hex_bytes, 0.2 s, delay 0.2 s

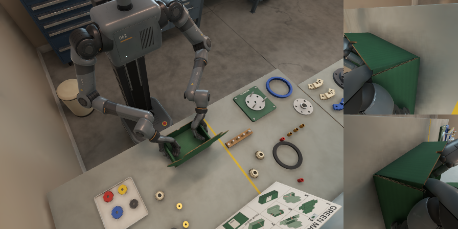R 10 994 290, 28 60 -75, 84 23 50, 18, tips 19 33 121, 26 70 123, 6 67 123, -15 70 121. L 197 999 408, 56 57 -60, 82 -33 46, 13, tips 17 -34 123, 25 -64 124, 6 -62 124, -14 -60 121. Base. Camera 1892, 1 88 47, 100 -2 0

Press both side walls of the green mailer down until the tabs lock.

7FE7FA8067E880C82AFFF80A88B7AA7F57897C78007CA7E8800800800800800800800800800E1C8008008008008008008007F3807800800800800800800
